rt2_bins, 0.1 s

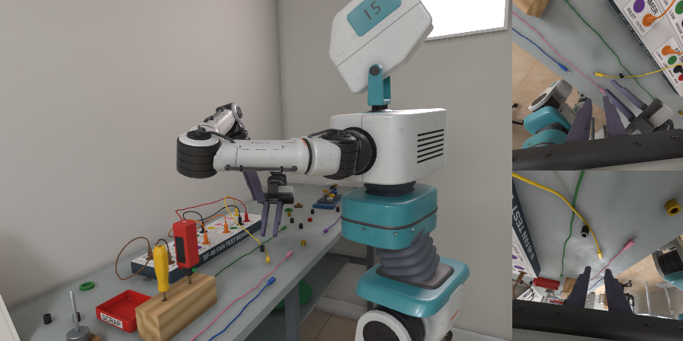R 372 152 934, -35 62 -71, -87 -50 0, 29. L 347 213 1069, -11 -27 -96, 93 -37 0, 24. Base. Camera -402 911 1324, 72 -67 -17, -69 -73 -6

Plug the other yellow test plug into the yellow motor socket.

0 127 130 123 128 128 128 197 128 128 128 128 128 128 207 128 128 128
